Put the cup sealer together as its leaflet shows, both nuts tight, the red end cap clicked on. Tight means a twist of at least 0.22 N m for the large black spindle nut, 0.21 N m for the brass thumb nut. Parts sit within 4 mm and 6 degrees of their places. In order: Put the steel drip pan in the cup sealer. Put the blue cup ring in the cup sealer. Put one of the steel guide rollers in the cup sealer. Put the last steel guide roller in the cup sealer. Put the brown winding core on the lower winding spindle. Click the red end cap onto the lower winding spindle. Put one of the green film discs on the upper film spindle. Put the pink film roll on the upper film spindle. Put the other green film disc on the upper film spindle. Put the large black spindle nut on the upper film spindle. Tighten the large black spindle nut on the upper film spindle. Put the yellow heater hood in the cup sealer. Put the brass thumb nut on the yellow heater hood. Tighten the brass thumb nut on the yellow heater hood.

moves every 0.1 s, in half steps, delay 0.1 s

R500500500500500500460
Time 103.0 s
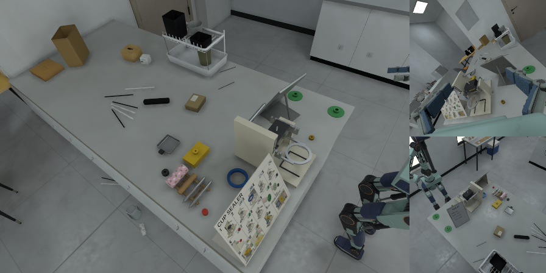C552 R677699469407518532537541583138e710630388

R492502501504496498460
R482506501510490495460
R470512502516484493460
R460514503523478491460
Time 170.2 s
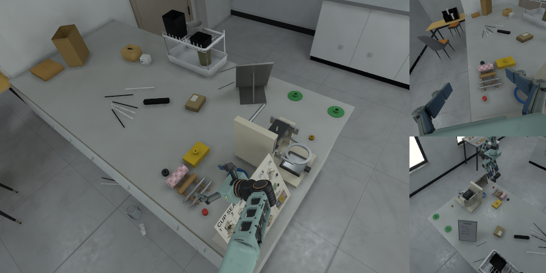C552 R468721364435557551562500579138e481647255

B564511500
B565511500
B565511500
B563511500
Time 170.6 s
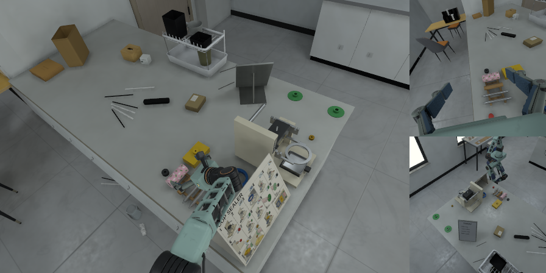C552 R443722378435557550562500579138e457647269

B560511500
B555510500
B549508500
B541507500
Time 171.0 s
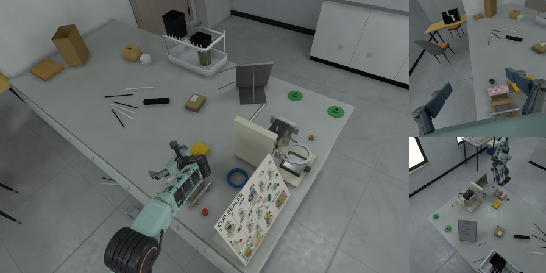C552 R419722391435557550562500579138e433647282

B532505500
B523504500
B513502500
hold
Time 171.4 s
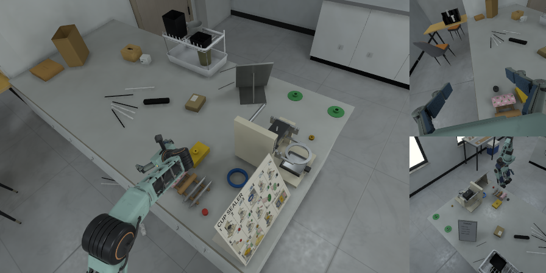C552 R406722399435557550562500579138e420647290

hold
hold
hold
hold
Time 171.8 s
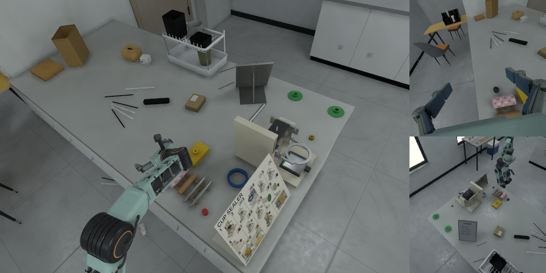C552 R406721399435557551562500579138e419647290

hold
hold
R502500502
R510502505500504498500
R520504507500510496500
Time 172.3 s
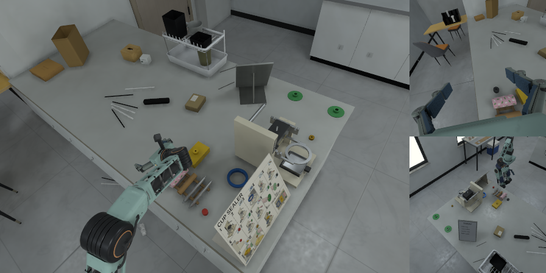C552 R406722400435557551562500579138e419647290

R527506512500514494500e507496488
R539506516501518490500e513494485
R553506519503522488500e511492483
R563504520505526488500e509492481
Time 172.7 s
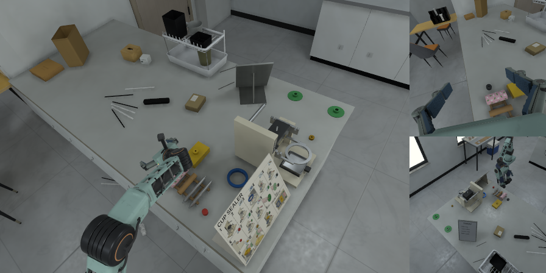C552 R413723403445560558570496571138e420646288

R573502521505532486500e511492477
R585496521505536482500e512488475
R595490518507538480500e510488473
R603480517509540479500e508488468
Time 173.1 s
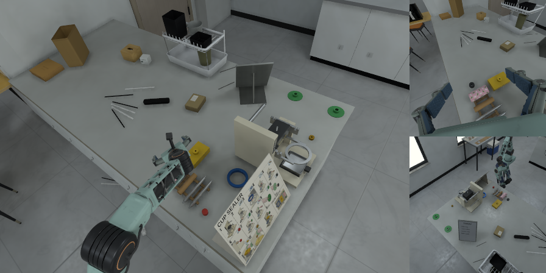C552 R430723407468563571584485552138e423644284

R612472509513544479500e508488466
R616458503515546477500e504486464
R619446495518546475500e502486464
R617430487522546473500e502486464
